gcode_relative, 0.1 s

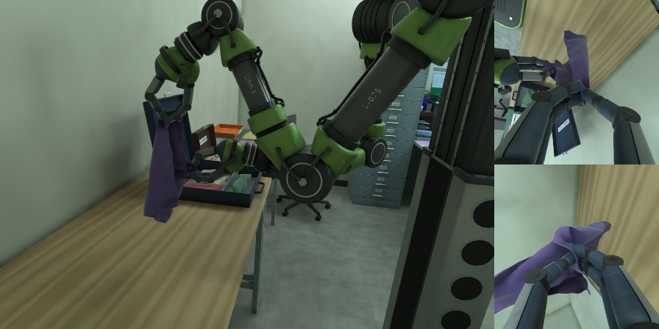R 547 20 1072, 88 7 -48, -47 -16 -87, 0, tips 0 -6 145, 12 3 147, -12 1 147. L 575 104 1236, 28 -22 -94, 89 42 17, 0, tips 0 16 143, 12 1 145, -12 2 144. Base. Camera 291 768 1356, 14 -94 -31, -99 -16 5

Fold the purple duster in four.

T1 G91 G1 X-1.7 Y-6.1 Z3.1 A0.4 B2.2 C-0.4 S0.3
T2 G91 G1 X-3.0 Y1.0 Z-2.2 A0.6 B0.5 C-0.6 S0.0
